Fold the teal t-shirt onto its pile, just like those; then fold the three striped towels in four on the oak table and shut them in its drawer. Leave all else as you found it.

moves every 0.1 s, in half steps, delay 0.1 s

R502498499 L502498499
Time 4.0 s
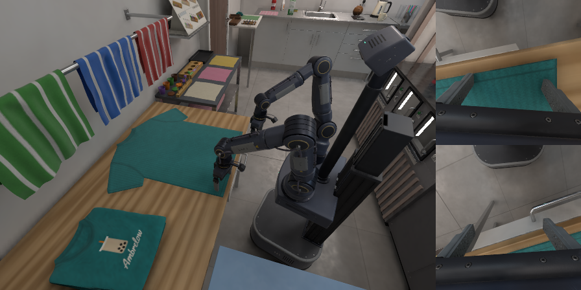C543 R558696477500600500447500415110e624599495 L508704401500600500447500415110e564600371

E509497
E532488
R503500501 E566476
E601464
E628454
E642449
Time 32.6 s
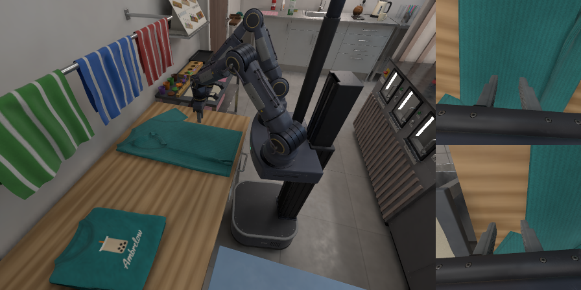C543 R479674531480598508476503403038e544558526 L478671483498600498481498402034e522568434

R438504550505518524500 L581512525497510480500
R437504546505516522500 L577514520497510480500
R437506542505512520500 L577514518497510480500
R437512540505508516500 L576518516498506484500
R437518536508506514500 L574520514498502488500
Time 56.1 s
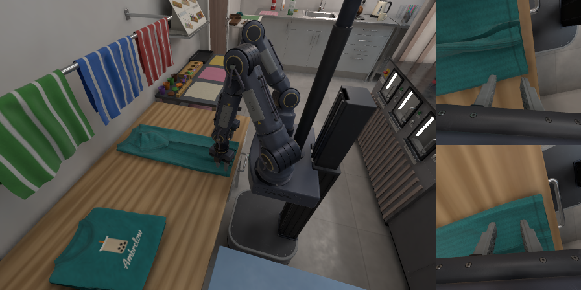C543 R516694471495600499586503449038e538561490 L507696415504600501585497448038e520560408

R534520481501472494500 L512514502499472504500
R532516483501474496500 L512512502499474504500
R528514486501478496500 L510510502500478502500
R523512489502482498500 L510508502500482502500
R513506492 L506504501500490502500
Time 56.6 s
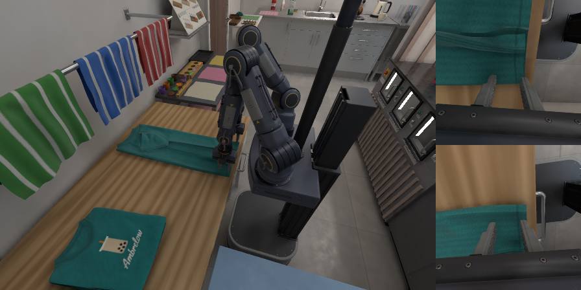C543 R524699467500600499595500469038e533564482 L510699416501600500595499469038e520563413

hold
R504500499500500500500
R502500500 L502498498500500500500
hold
hold
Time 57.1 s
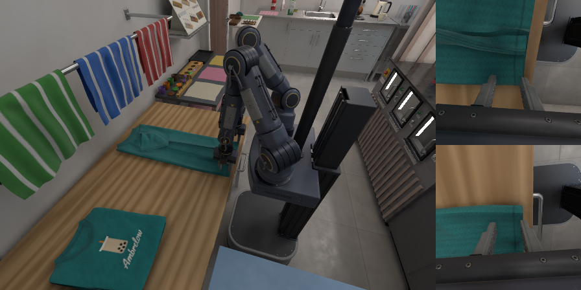C543 R525700466500600500596500472038e532564479 L510700416500600500596500472038e520563414

R500498498 L500500500
R497500496
hold
L502498498
hold
hold
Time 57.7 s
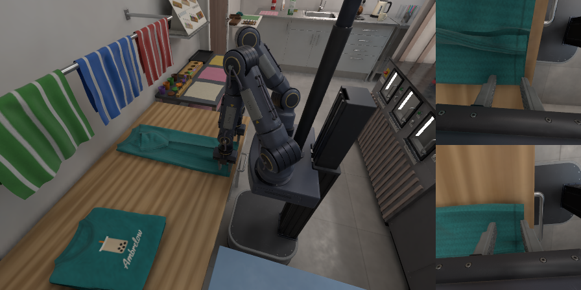C543 R524700466500600500596500472038e532564479 L510700416500600500596500472038e520563414

R504502501 L502504500
R504506501 L502508502
R504512501 L502512502
R504514501 L502514502
R505516503 L504516499
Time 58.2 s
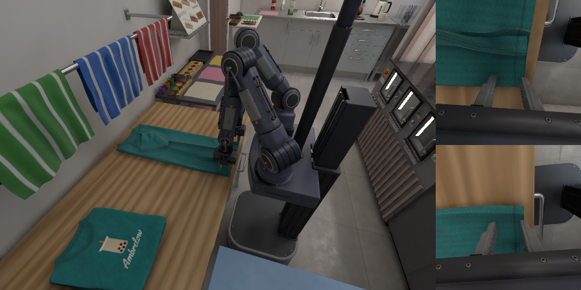C543 R525702466500600500596500472038e531565477 L510702416500600500596500472038e518565415

R505518503 L504516501
R505518503 L504516501
R505516503 L502516502
R505512503 L502514502
R505510503 L502510500
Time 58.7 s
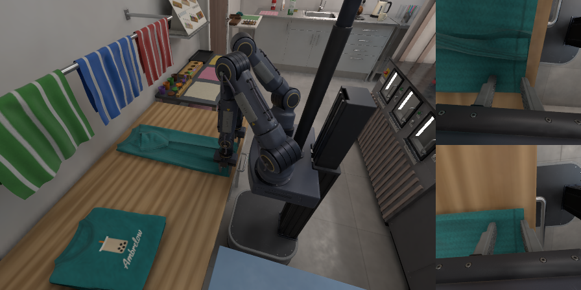C543 R525705467500600500596500472038e527569469 L510705416500600500596500472038e513569416

L502506500
hold
hold
hold
R497506505502500500490 L496506503500500500490
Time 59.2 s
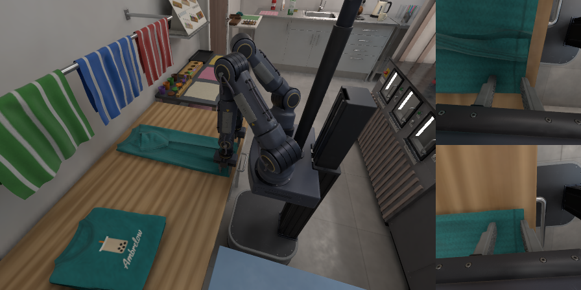C543 R525706467500600499596500472038e526569468 L510706416500600500596500472038e512569416

R491506505502500500490 L490506503500500500490
R487506508500500500490 L485506506500500500490
R483506507 L483506507
R487506506500500502490 L488506504500500502490
R492506503500500502490 L494506501500500502490
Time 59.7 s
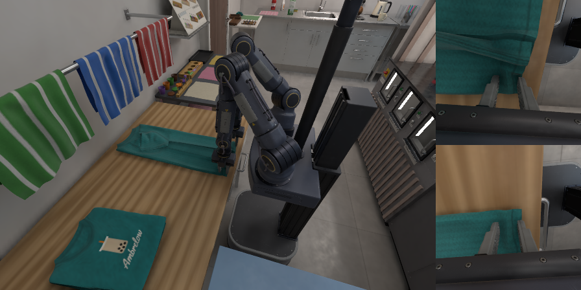C543 R523706468501600500596499472028e526569474 L508706417501600500596499472029e512569416

R496506501500500502490 L498506500500500502490
R496506501500502500490 L498506500498500502490
R498508500500502500490
R498506502500500502490 L498506500500500500490
R498508500500500502494 L500506500500500500490
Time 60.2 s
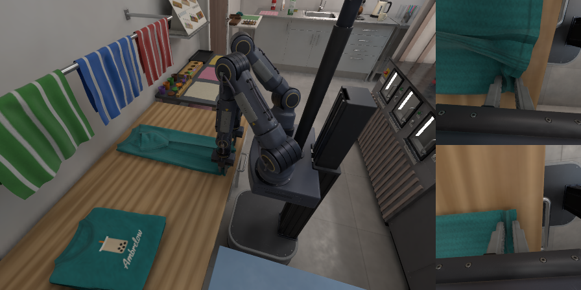C543 R523706469500600499596499472012e526569476 L508706417500600500596500472019e513569417

R498508500500500500494 L500506500500500502490
L500506500500500502495
L500506500500498500495
L500506500500498500495
hold
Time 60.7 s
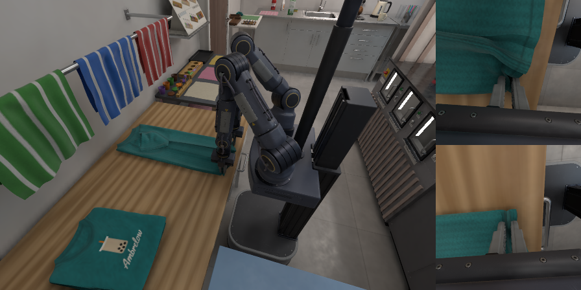C543 R523706469500600499596500472008e526569476 L508706418500600500596500472010e512569416

hold
R500498500 L502496498
R502486500 L504482497
R502470500 L506468497
R506458499 L506458499
